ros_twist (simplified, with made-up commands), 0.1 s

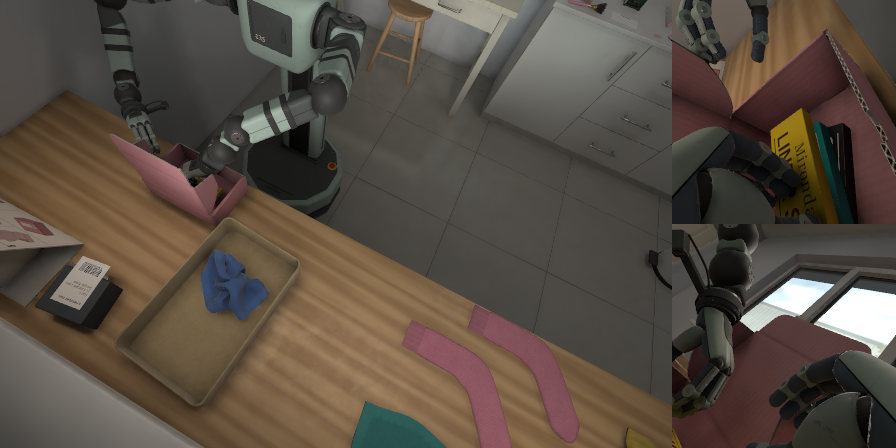R 560 -117 864, 46 68 -57, 32 47 82, 30, tips 13 18 105, 18 60 105, 3 60 105, -11 61 102. L 563 15 801, 1 0 -100, -41 91 0, 23, tips 12 -21 105, 17 -57 105, 3 -58 105, -11 -58 102. Base. Camera 920 528 1664, -45 -11 -89, -44 89 11

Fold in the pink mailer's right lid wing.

right_twist: {linear: {x: 0.000, y: 0.000, z: 0.000}, angular: {x: 0.00, y: 0.00, z: 0.00}}
right_gripper: {position: 0.030}
right_thumb: {thumb_x: 0.000, thumb_y: 0.000, thumb_z: 0.000}
right_index: {index_x: 0.000, index_y: 0.000, index_z: 0.000}
right_middle: {middle_x: 0.000, middle_y: 0.000, middle_z: 0.000}
right_ring: {ring_x: 0.000, ring_y: 0.000, ring_z: 0.000}
left_twist: {linear: {x: 0.000, y: 0.000, z: 0.000}, angular: {x: 0.00, y: 0.00, z: 0.00}}
left_gripper: {position: 0.025}
left_thumb: {thumb_x: 0.000, thumb_y: 0.000, thumb_z: 0.000}
left_index: {index_x: 0.000, index_y: 0.000, index_z: 0.000}
left_middle: {middle_x: 0.000, middle_y: 0.000, middle_z: 0.000}
left_ring: {ring_x: 0.000, ring_y: 0.000, ring_z: 0.000}
cmd_vel: {linear: {x: 0.000, y: 0.000}, angular: {z: 0.00}}
